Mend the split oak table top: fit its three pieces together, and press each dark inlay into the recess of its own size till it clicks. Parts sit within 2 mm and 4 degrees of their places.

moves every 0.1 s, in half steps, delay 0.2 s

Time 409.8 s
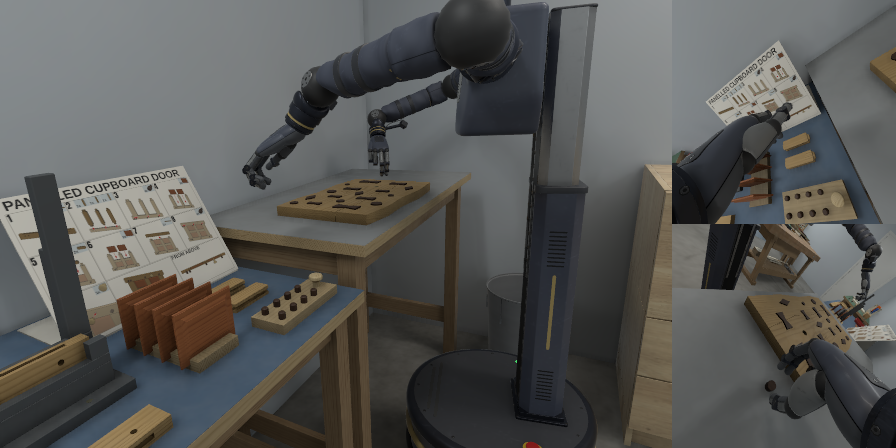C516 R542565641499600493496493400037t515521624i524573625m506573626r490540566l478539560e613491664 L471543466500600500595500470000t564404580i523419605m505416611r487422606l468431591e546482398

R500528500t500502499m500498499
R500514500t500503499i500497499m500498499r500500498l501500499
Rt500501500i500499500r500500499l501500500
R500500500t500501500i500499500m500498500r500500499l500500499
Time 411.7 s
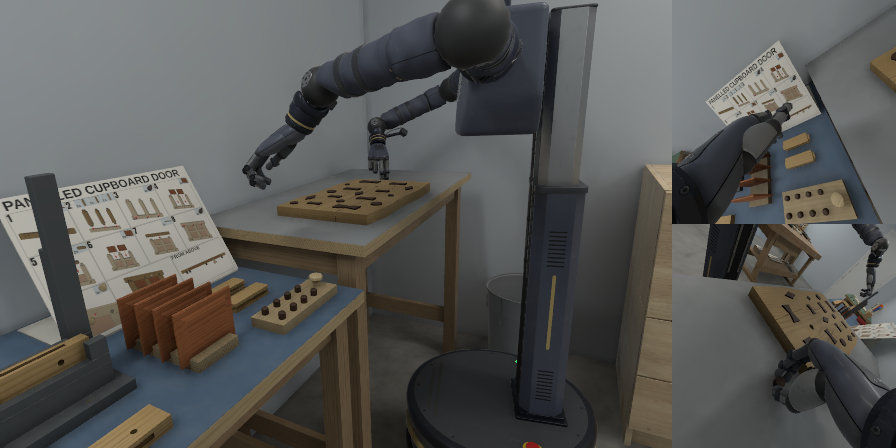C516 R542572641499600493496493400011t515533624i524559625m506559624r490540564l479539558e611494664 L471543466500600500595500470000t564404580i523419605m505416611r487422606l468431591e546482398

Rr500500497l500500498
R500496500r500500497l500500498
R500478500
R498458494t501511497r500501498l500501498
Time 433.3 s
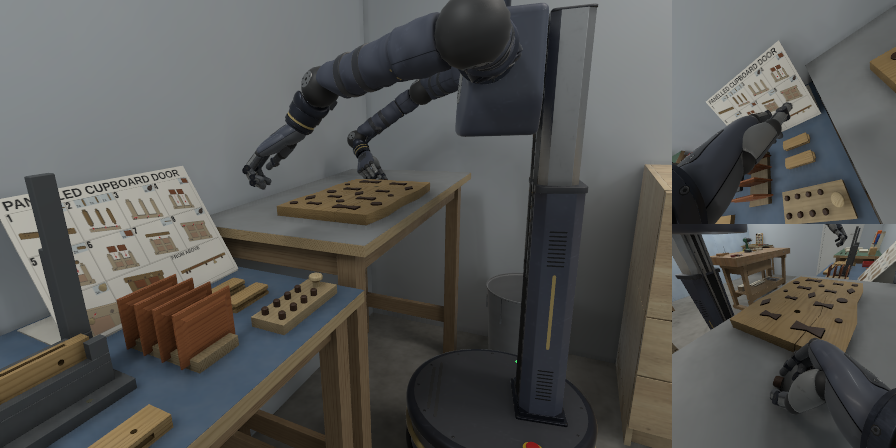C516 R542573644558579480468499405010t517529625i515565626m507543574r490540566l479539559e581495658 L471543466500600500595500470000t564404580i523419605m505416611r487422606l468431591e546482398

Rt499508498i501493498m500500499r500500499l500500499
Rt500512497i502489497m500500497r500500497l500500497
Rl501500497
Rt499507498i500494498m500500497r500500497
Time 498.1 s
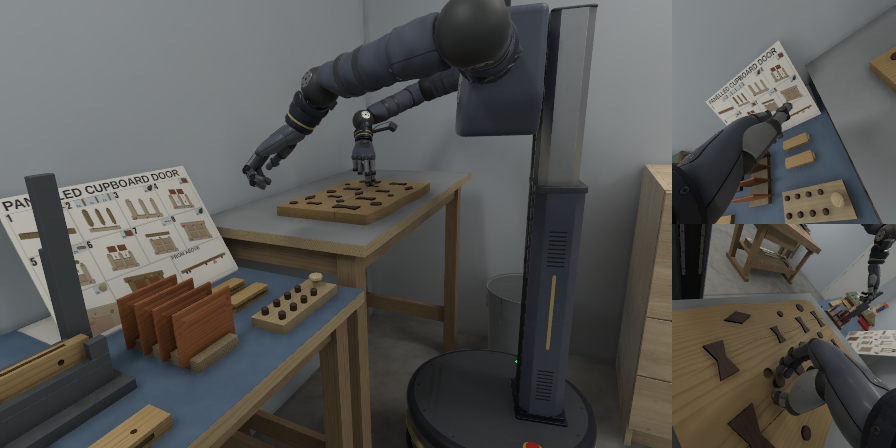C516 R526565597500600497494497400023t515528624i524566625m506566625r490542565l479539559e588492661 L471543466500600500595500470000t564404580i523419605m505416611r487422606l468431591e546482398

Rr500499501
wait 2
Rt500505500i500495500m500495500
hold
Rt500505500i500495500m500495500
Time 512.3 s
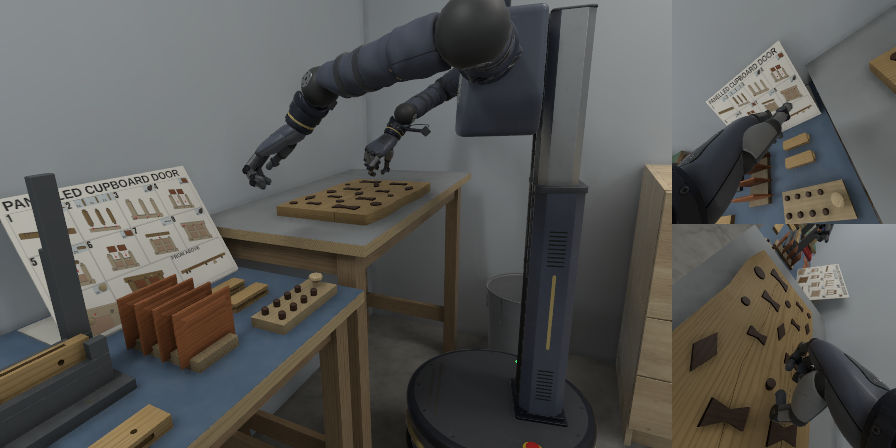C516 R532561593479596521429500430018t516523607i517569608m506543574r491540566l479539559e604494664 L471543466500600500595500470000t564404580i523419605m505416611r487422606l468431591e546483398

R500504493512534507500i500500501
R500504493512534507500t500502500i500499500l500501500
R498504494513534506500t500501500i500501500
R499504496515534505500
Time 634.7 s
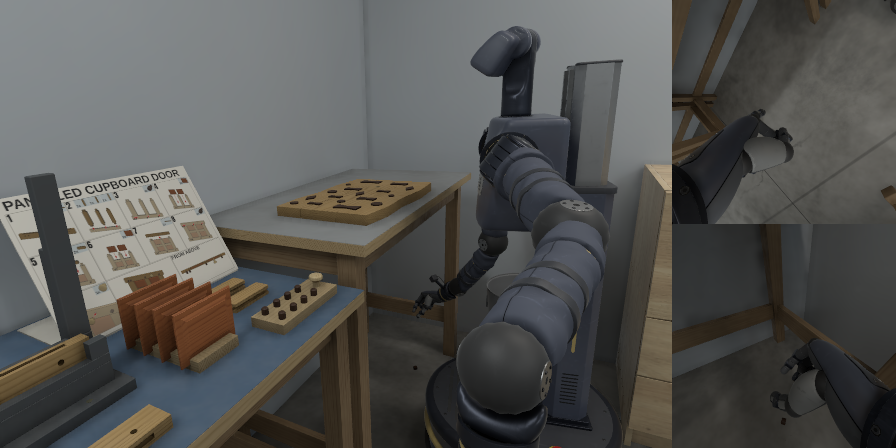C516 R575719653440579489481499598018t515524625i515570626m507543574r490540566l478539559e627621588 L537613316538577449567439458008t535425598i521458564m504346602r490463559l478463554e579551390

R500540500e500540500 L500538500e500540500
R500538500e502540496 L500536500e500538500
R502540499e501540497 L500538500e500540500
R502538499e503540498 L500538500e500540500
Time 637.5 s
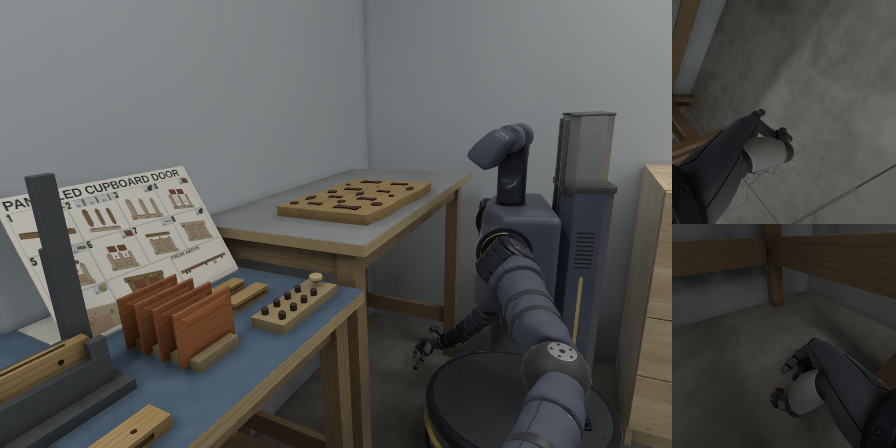C516 R575772653440579489481499598018t515524625i515570626m507543574r490540566l478539559e628676588 L537667316538577449567439458008t535425598i521458564m504346602r490463559l478463554e579606390

R500504500e500506500 L500504500e502506499
R500518500e500520500 L500518500e502518499
R500532500e500534500 L500532500e500532500
R500536500e502538499 L500536500e500538500
R500530500e502532499 L500530500e500532500
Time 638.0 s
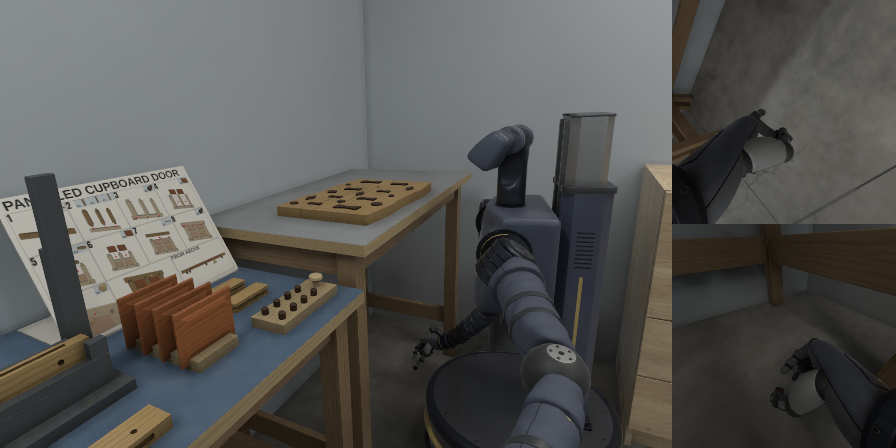C516 R575774654440579489481499598018t515524625i515570626m507543574r490540566l478539559e628678588 L537669316538577449567439458008t535425598i521458564m504346602r490463559l478463554e579608390

R500518500e500518500 L500516500e500516500
hold
hold
hold
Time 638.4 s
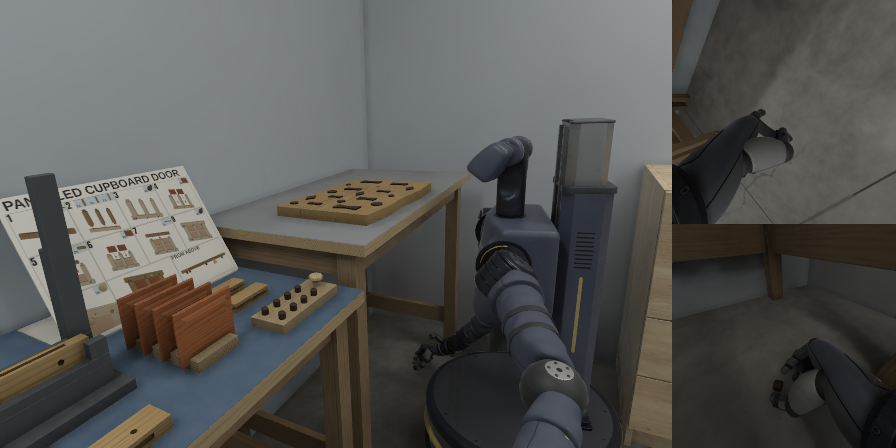C516 R575780654439579489481499598018t515524625i515570626m507543574r490540566l478539559e628684588 L537675316538577449567439458008t535425598i521458564m504346602r490463559l478463554e579614390

R500500500
hold
R502506499
R502514499
R500512500
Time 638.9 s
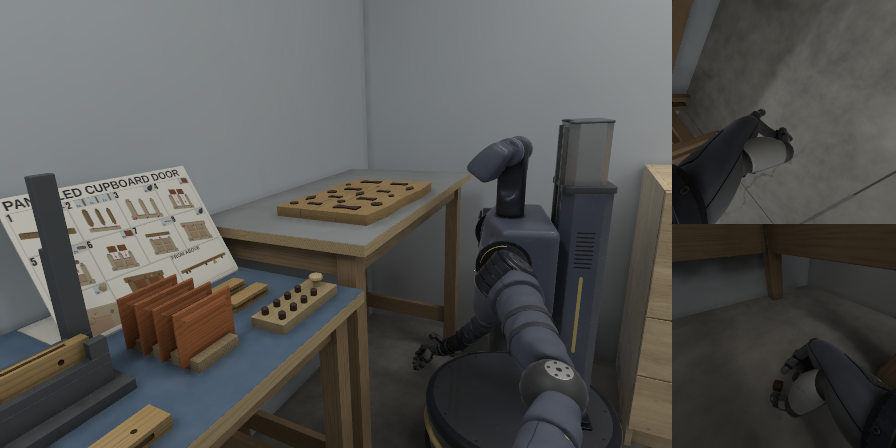C516 R575780654440579489481499598018t515524625i515570626m507543574r490540566l478539559e628684588 L537675316538577449567439458008t535425598i521458564m504346602r490463559l478463554e579614390

R499508498
hold
hold
R500502500t500504500i500495500
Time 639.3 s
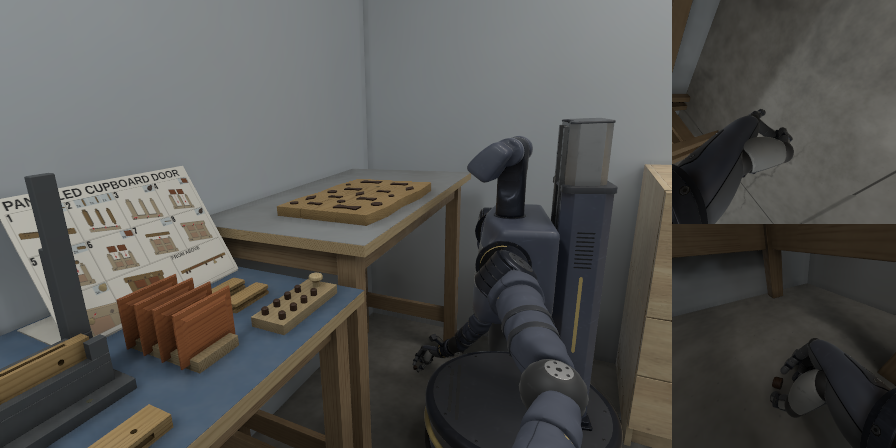C516 R575783653440579489481499598018t515524625i515570626m507543574r490540566l478539559e625684590 L537675316538577449567439458008t535425598i521458564m504346602r490463559l478463554e579614390

Rt500506500i500493500
Ri501493500
Rt500507499i501494499
R500502500501500502500t499507499
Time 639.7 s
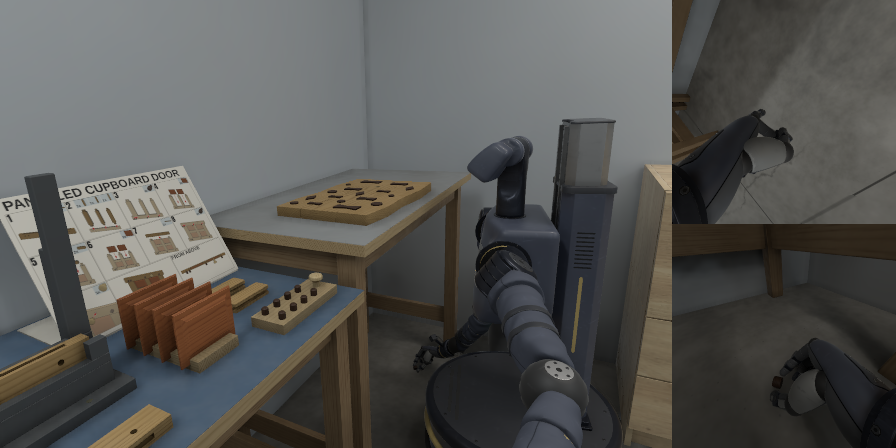C516 R575783653440579489481499598014t516525625i515565626m507543574r490540566l478539559e625684590 L537675316538577449567439458008t535425598i521458564m504346602r490463559l478463554e579614390

Ri500498500
Rt499503499i500497499r500500499
R498500501t499506498i501493498m500500497r500500497l501500498
Ri501494498
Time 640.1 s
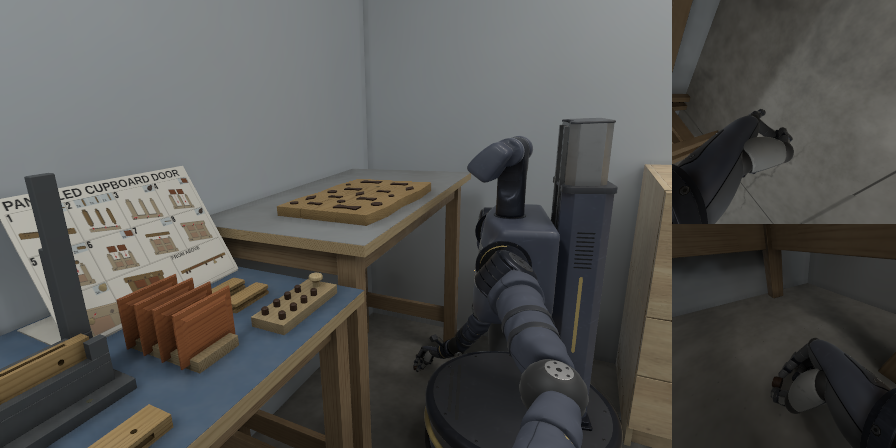C516 R575783653439578489481499598008t516529625i516561626m507543574r490540566l478539559e625684591 L537675316538577449567439458008t535425598i521458564m504346602r490463559l478463554e579614390

Rt500505499i501496499m500500497r500500497l501500497
Rt500504499i500497499m500500497r500500497
Rm500500497l500500498
Rr499501498l500501498
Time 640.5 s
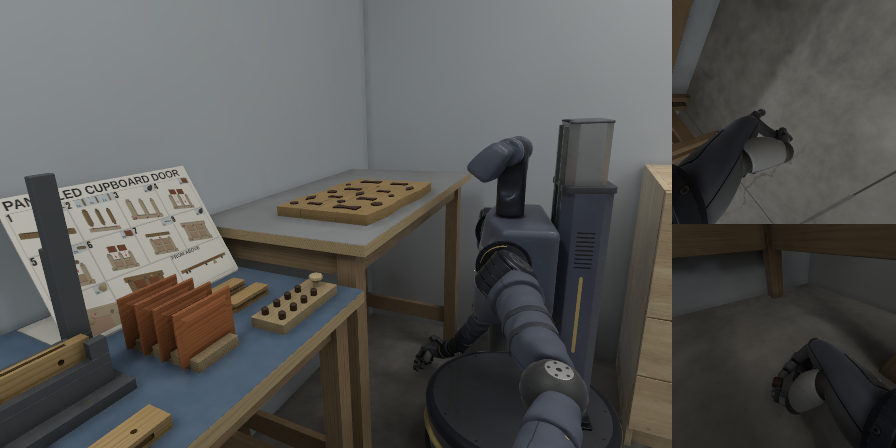C516 R575783653439579489481498598006t516530624i516559625m507544571r490540563l479539557e625684591 L537675316538577449567439458008t535425598i521458564m504346602r490463559l478463554e579614390

hold
R500496500 L500496500
R500490500e502490499 L500490500e502490499
R502482499e499480503 L500482500e500480500
R500474500e498470504 L500474500e500474500
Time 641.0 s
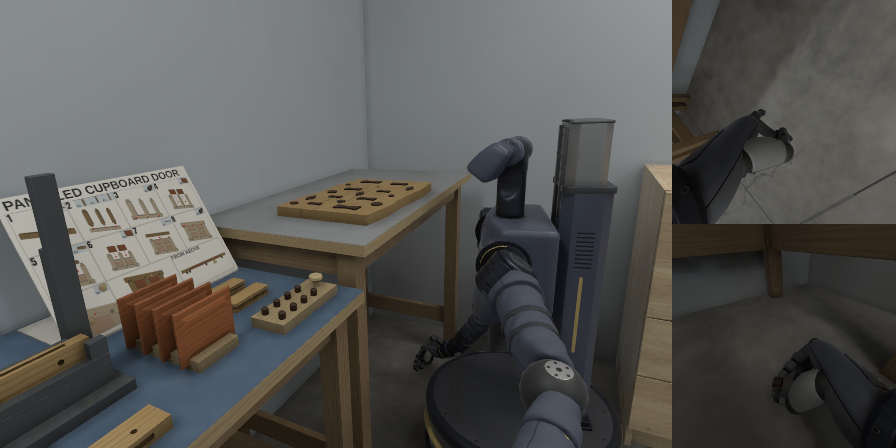C516 R575782653439579489481498598006t515530624i516559625m507544569r490541560l479540555e625684590 L537675316538577449567439458008t535425598i521458564m504346602r490463559l478463554e579614390

R500466500e498464501 L501466502e500466500
R500458500e501460497 L501458502e502460499
R500452500e508460490 L500452500e502458499
R500450500e515462486 L500450500e502458499
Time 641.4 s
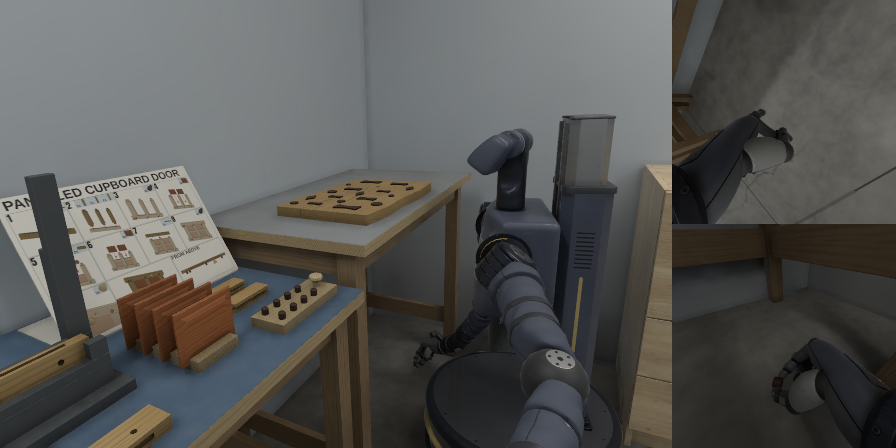C516 R575777653439579490481498598006t515530624i516559625m507544569r490541560l479540555e625678590 L537669316538577449567439458008t535425598i521458564m504346602r490463559l478463554e579608390

R499456498e509462492 L500456500e502460499
R500460500e502462499 L500460500e500462500
R500460500e500460500 L500462500e500460500
R500460500t501504499e500460500 L500460500e500460500
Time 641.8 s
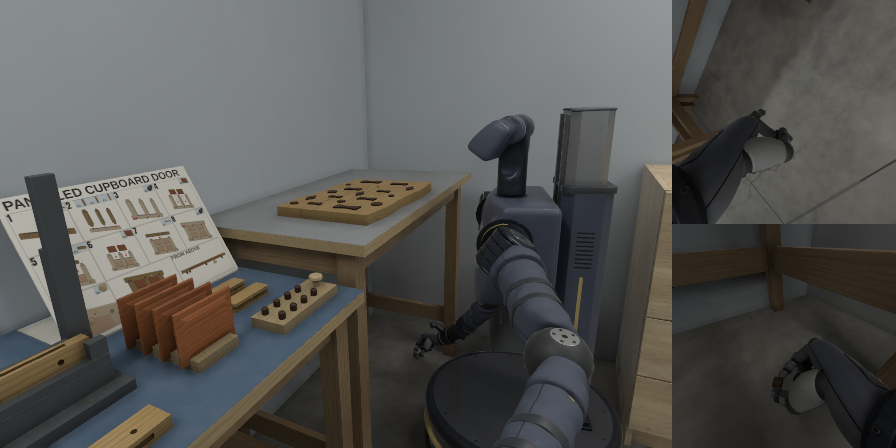C516 R575766653439579489481498598006t515530624i516559625m507544569r490541560l479540555e627669588 L537658316538577449567439458008t535425598i521458564m504346602r490463559l478463554e580599389

R502462499e497460502 L501462502e500460500
R500460500e498458501 L501460502e500460500
R500458500e502458499 L500458500e500458500
R501460502e500460500 L500458500e500460500
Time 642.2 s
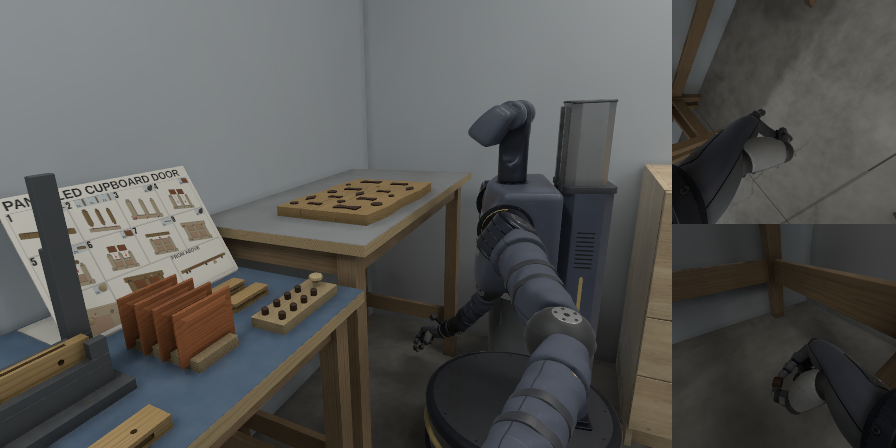C516 R575758653439579489481498598006t516530624i516560625m507544569r490541560l479540555e627661588 L537650316538577449567439458008t535425598i521458564m504346602r490463559l478463554e580590389

R500462500e498460501 L500460500e500462500
R500462500e497460502 L500462500e500460500
R500460500e500460500 L500460500e500458500
R500460500e500460500 L500460500e500460500
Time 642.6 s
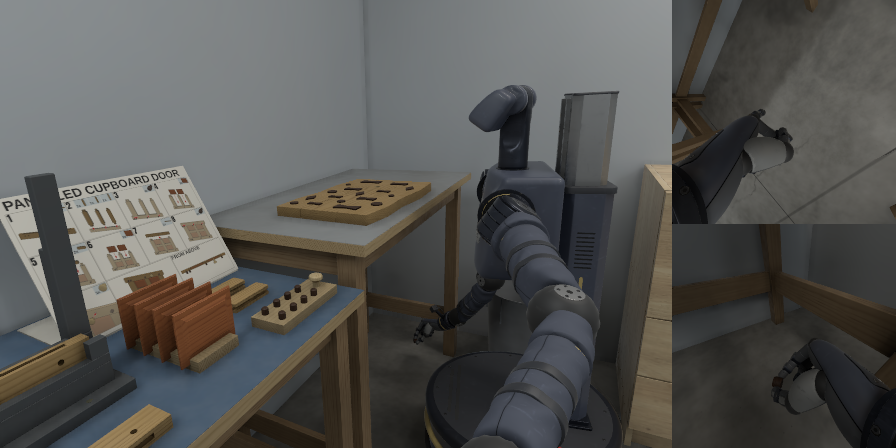C516 R575749653439578489481498598006t516530624i516560625m507544569r490541560l479540555e627652588 L537640316538577449567439458008t535425598i521458564m504346602r490463559l478463554e580581389

R500462500e498460501 L500462500e500462500
R500460500e502460499 L500460500e500462500
R498460501e500460500 L500460500e500460500
R500460500e502460499 L500460500e500460500
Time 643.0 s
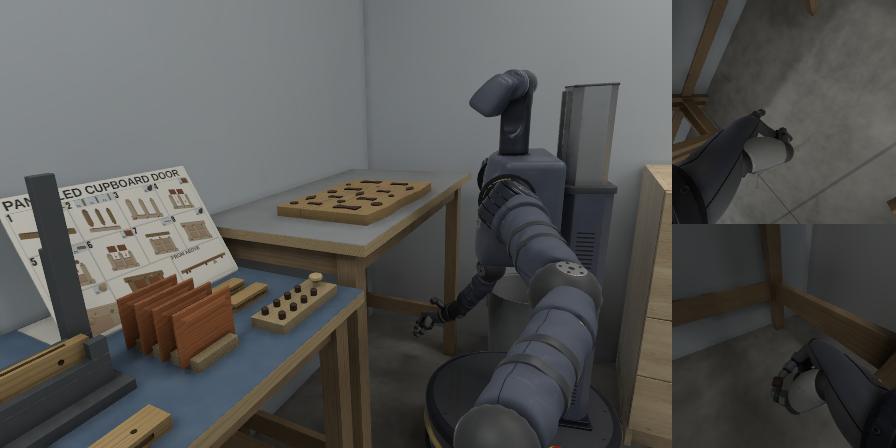C516 R575740653439579489481498598006t516530624i516560625m507544569r490541560l479540555e627643588 L537632316538577449567439458008t535425598i521458564m504346602r490463559l478463554e579572389

R500462500e498460501 L500462500e500462500
R500462500e498460501 L500460500e500460500
R500460500e500460500 L501460502e502460499
R500458500e502460499 L500458500e502460499
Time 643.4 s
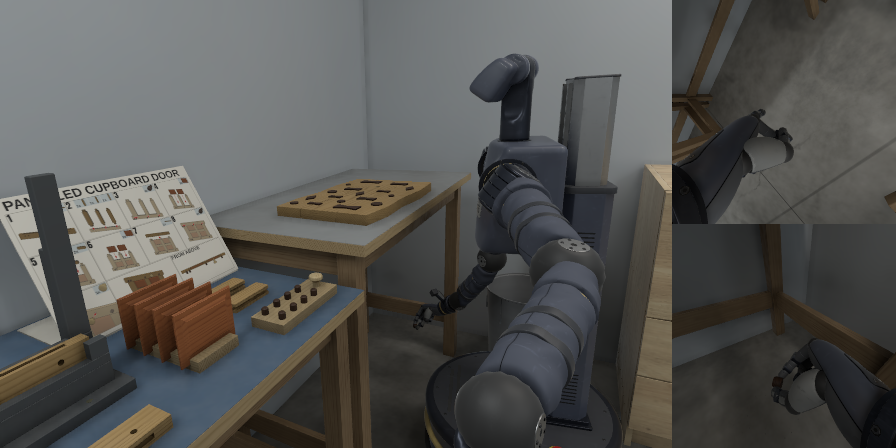C516 R575731653439579489481498598006t516530624i516560625m507544569r490541560l479540555e627634588 L537623316538577449567439458008t535425598i521458564m504346602r490463559l478463554e579563389

R500462500e498460501 L500462500e500460500
R500464500e497460502 L500462500e500462500
R500462500e500460500 L500462500e500462500
R500460500e502460499 L500460500e500460500
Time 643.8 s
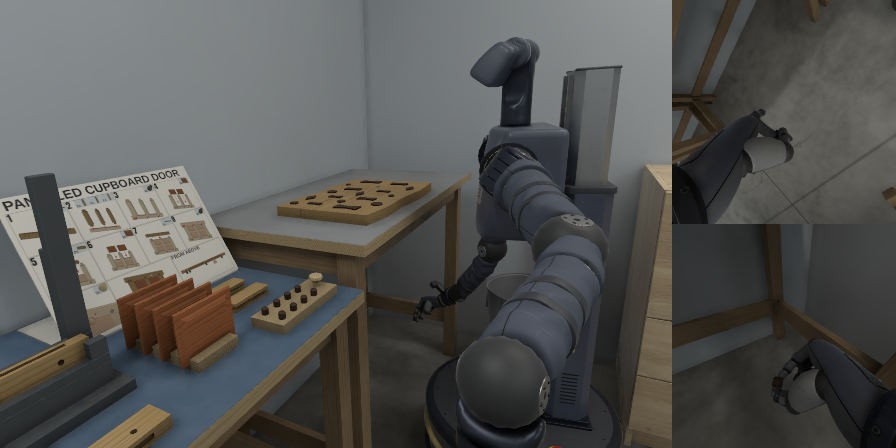C516 R575722653439579489481498598006t516530624i516560625m507544569r490541560l479540555e627625588 L537614316538577449567439458008t535425598i521458564m504346602r490463559l478463554e580554389

R500460500e500460500 L500460500e500460500
R500464500e494458506 L500464500e500462500
R500472500e485458517 L500472500e498464501
R500482500e488470515 L500482500e498474501
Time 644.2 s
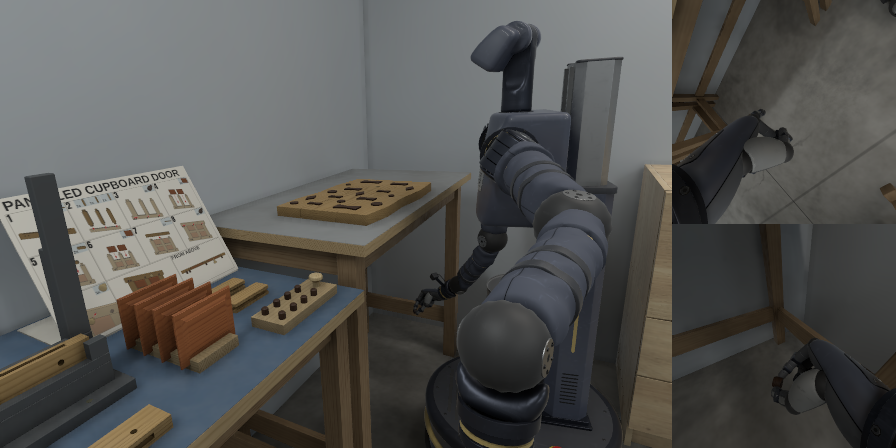C516 R575714653439579489481498598006t516530624i516560625m507544569r490541560l479540555e627616588 L537606316538577449567439458008t535425598i521458564m504346602r490463559l478463554e579546389

R500490500e496486505 L500490500e500488500
hold
hold
hold
